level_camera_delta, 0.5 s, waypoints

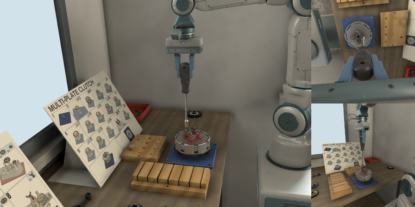R 82 281 1007, 0 100 0, -96 0 27, 31. Base. Camera 1402, -2 35 94, 100 6 0

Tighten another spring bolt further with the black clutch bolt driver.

R497503499499374500490 B500500500
